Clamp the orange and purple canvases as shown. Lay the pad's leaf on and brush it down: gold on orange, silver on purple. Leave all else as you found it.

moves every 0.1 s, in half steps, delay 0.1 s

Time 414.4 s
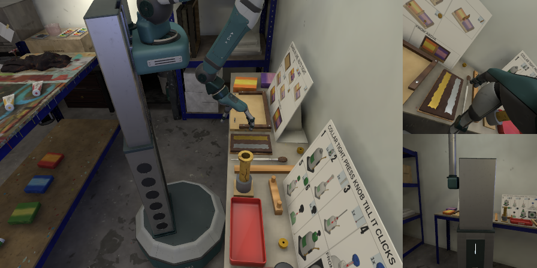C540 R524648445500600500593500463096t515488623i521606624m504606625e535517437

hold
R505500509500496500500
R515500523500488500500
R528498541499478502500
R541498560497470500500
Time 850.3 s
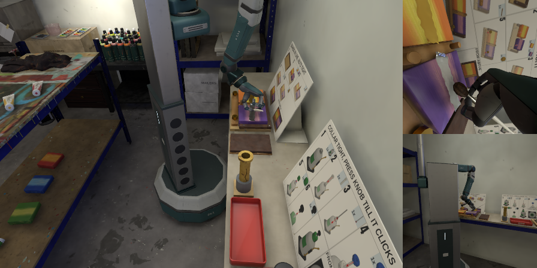C540 R549661483498581441600500497001t518534606i519555608m507545563e542532494

R519498549500484500500
R515498538500488500500
R508498522
R504500508
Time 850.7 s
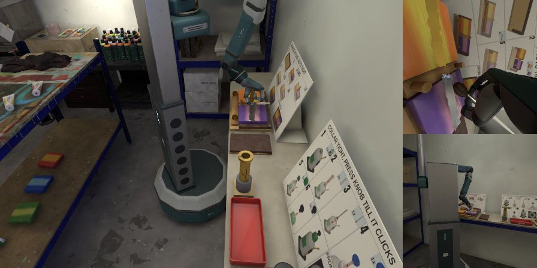C540 R553661493505581441600500508001t518534606i519555608m507545563e547533502

hold
hold
R500510500
R498520499
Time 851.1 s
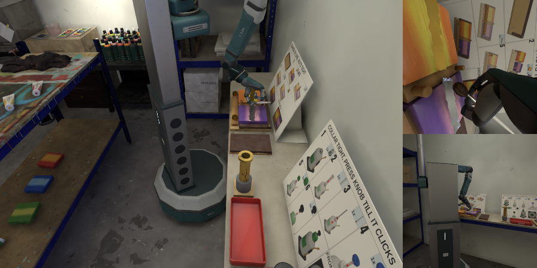C540 R553661494505581442600500509001t518534606i519555608m507545563e548533502

R498522499
R500516500
R502510501
R502502501
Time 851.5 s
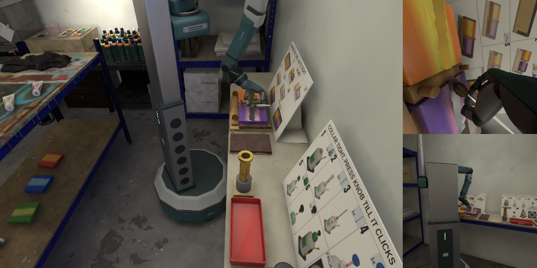C540 R553664494505581442600500509001t518534606i519555608m507545563e548537502

R500488500
R500476500
R500472500
R500474500
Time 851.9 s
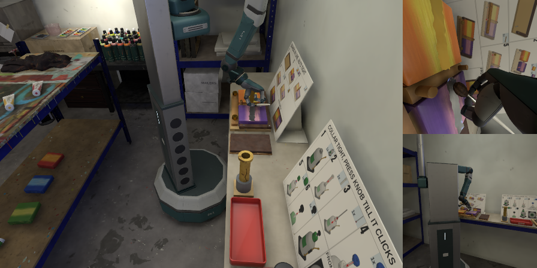C540 R553663494505581442600500509001t518534606i519555608m507545563e548535502

R500484500
hold
hold
hold
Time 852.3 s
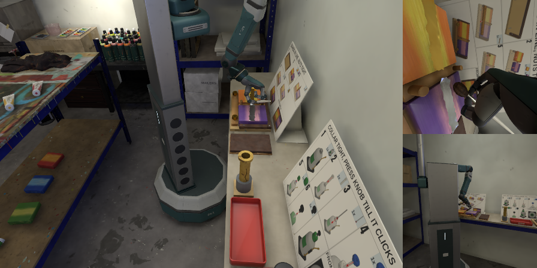C540 R553659494505581442600500509001t518534606i519555608m507545563e548531502

R496484492503508497500
R493466481508514494500
R489450470512524492500
R488446461516528490500
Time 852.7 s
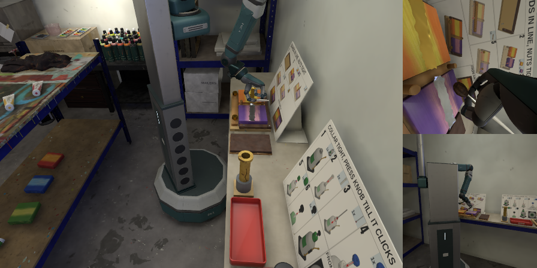C540 R552655492504583444600497502001t518534606i519555608m507545563e546527501

R490456455517532488500
R493470452517532488500
R496480452517532488500
R497484451516532487500
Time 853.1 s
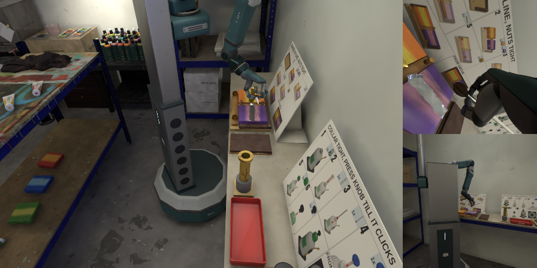C540 R551647483499589455597490479001t518534606i519555608m507545563e539516496

R497488451516532487500
R497488451517532486500
R497486451517532486500
R497486451517532486500
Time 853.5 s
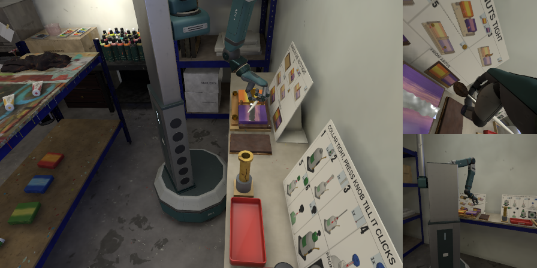C540 R550644474500594466588484456001t518534606i519555608m507545563e533511492

R497488451517530486500
R497488451516530484500
R495490449516530484500
R497494448516530484500
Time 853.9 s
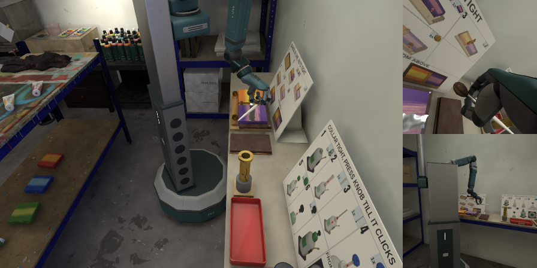C540 R550642464504597478574482435001t518534606i519555608m507545563e527507489

R499498445516532484500
R500502443516532484500
R503508443516530484500
R505514441514530483500
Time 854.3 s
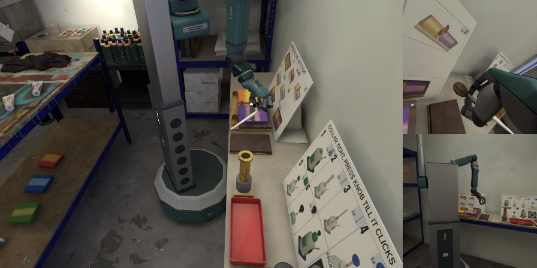C540 R550642453511599488556484419001t518534606i519555608m507545563e523507486

R506520440514530483500
R506524437515530482500
R507526435515530482500
R507528435515530482500
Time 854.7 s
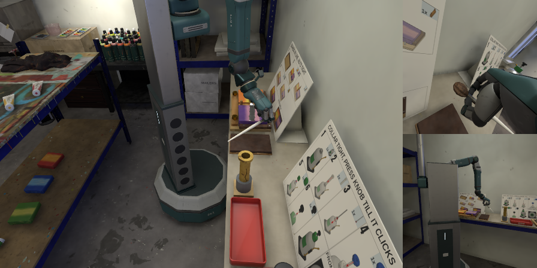C540 R553647441522597495535488407001t518534606i519555608m507545563e520512481

R507528435515530482500
R508528434514530483500
R507528433514530483500
R506528437513530482500
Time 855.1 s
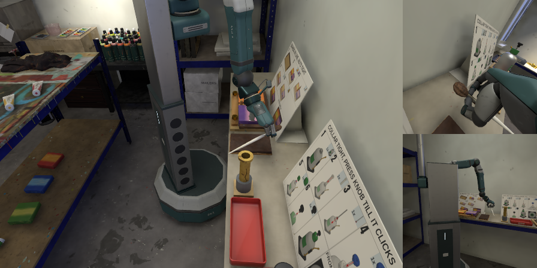C540 R555652428534594500513496401001t518534606i519555608m507545563e518520477

R505522450510524485500
R502516463506516489500
R499508479504508495500
R498502493501504498500
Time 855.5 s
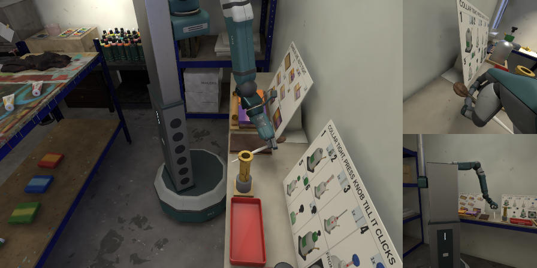C540 R557657418543590501498502400001t518534606i519555608m507545563e517527475

hold
hold
hold
hold
R502516501
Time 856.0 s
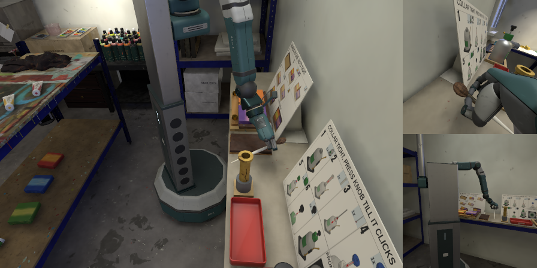C540 R557657418543590501497502400001t518534606i519555608m507545563e517528474

R503532500
R506540499
R508538499498500499500
R510536501500500497500t500505498i501493496
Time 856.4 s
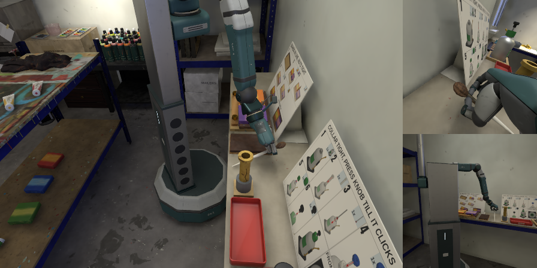C540 R558663418543590501497503400001t518534606i519555608m507545563e517533474

R512534502
R512532502500500497500
R510534501
R508534499
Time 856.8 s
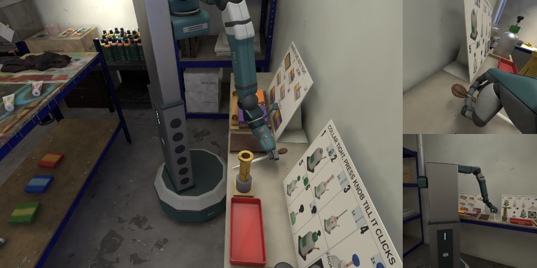C540 R560670418545590501497503400001t517534606i520555608m507545563e518541474

R507534501
R507534501500500497500
R504532501
R504528501
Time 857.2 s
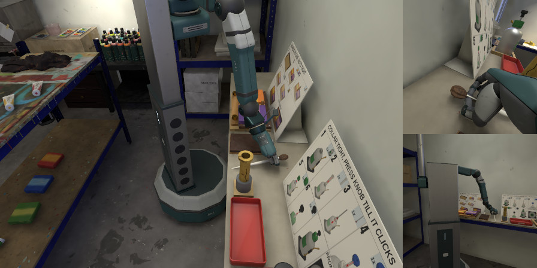C540 R562677418545589501497503400001t517534606i520555608m507545563e519549475

R502524501
R500518500
R500516500
hold
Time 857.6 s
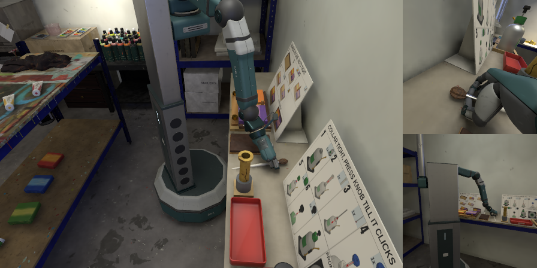C540 R562682418546589501497503400001t517534606i520555608m507545563e519554475

hold
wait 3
Rt500503499i500497498
Rt499500500i500499500
Rt500498500i500502500
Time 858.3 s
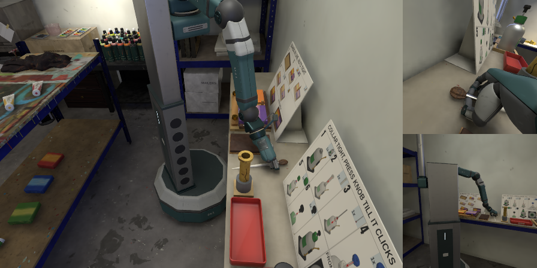C540 R562683418546589501497502400001t517534606i520555608m507545563e519555475

Rt500495502i500504500
Rt499491501i499511500m500499503
Rt499491501i498512500m500499506
Rt500491501i499508500m500500506
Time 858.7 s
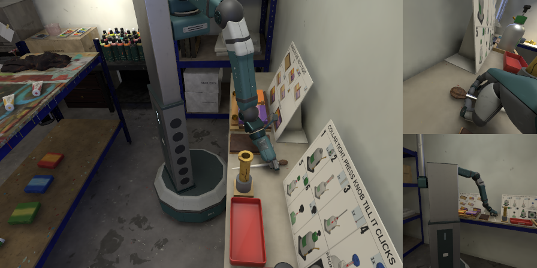C540 R562683418546589501497502400007t517531607i519560608m507544564e519555475

Rt500494500i499504500m500500506
Rt500498500i499501500m500500506
Rt500503499i500498499m500500504
Rt500507499i500495499m499500500
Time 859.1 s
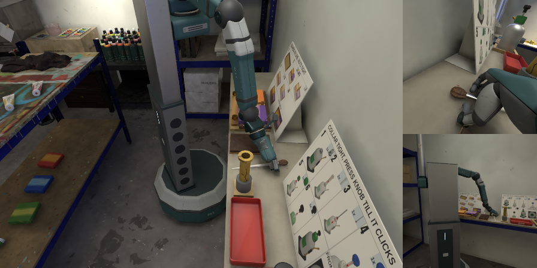C540 R562682418546589501497502400018t517522607i518568607m507544571e519555475

Rt500508498i500494498m500500497
Ri500496499m500500497
Rt500504499i500497499m500500497
Rt500497501i499504502m500499505
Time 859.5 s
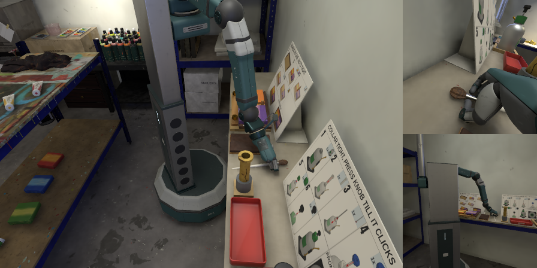C540 R562683418546589501497503400008t517530605i518563606m506544569e519555475

hold
R500496500t500495501i499505501m500500506
R499482502i500503500m500501505
R500462500m499501505
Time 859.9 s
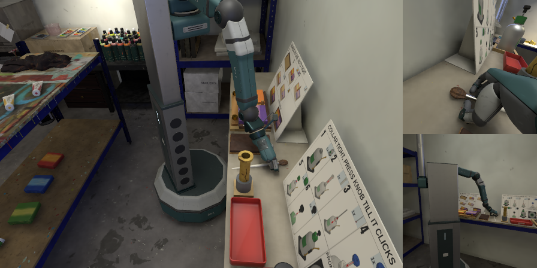C540 R562682418546589501497502400012t517528606i517566608m507542572e519555475

R501434498m500501502
R497416503t499492501i499508500m500500499
R483406512497498503500t498486508i498518512
R466406522498496506500t499480516i498527518
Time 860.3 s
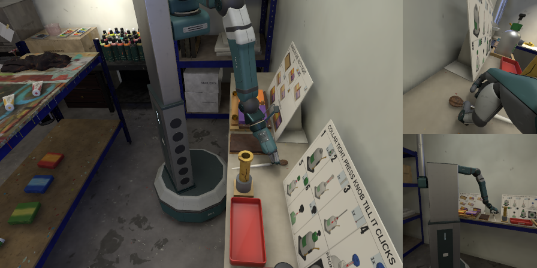C540 R561670418546589501497502400017t517525606i517570608m506544576e519542474

R445420535497494510500t498472515i499529512m500500499
R430434543494494513500t500476508
R422442547494492513500t500484501
R421442548494494513500t500493500
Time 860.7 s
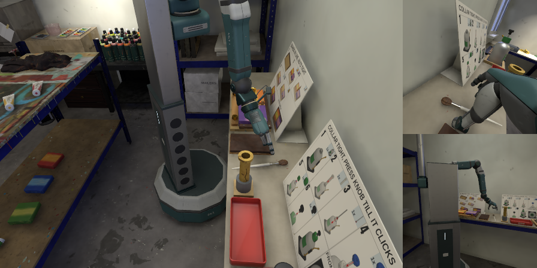C540 R551654425540592499500499400064t515495624i515604624m506543574e515522475

R419442550494494513500
R421442548493494515500
R421444548494494516500
R419444547496496515500
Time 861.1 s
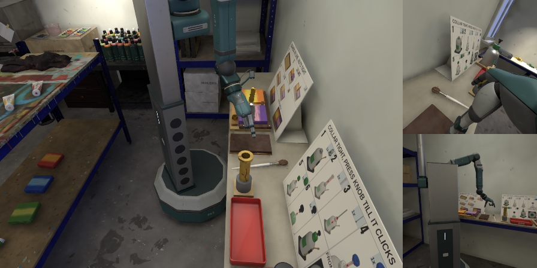C540 R534642434531595495505494400071t515488623i515605623m506543574e508507477

R423446545496498515500
R430450541497498513500
R445462532498498512500
R465476520
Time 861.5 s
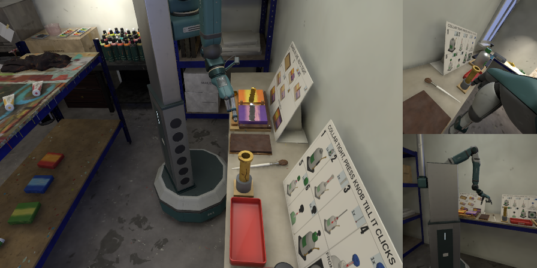C540 R518630444522597493508491401071t515488623i515605623m506543574e499495481

R482490509499500504500
hold
hold
hold
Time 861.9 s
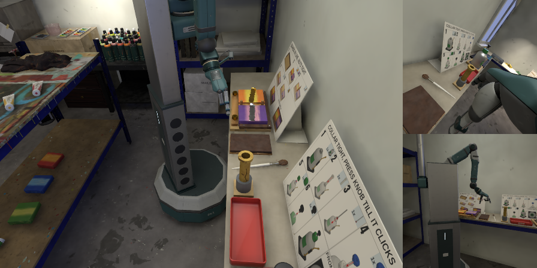C540 R513627446519598492508490401071t515488623i515605623m506543574e496491482

hold
hold
hold
hold
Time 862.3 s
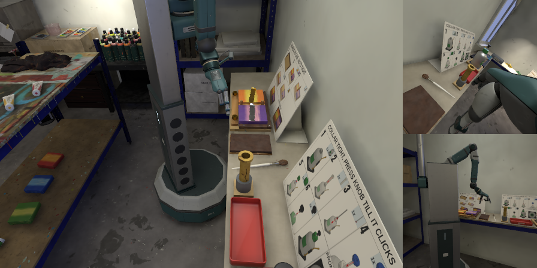C540 R513627446519598492508490401071t515488623i515605623m506543574e496491482

hold
hold
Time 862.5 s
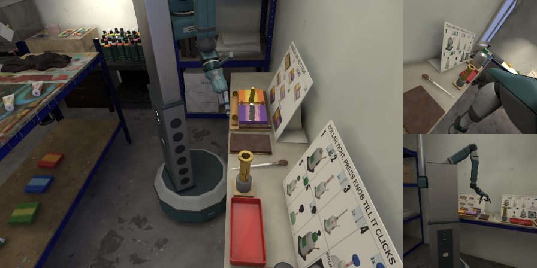C540 R513627446519598492508490401071t515488623i515605623m506543574e496491482

hold
hold
hold
hold
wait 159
done
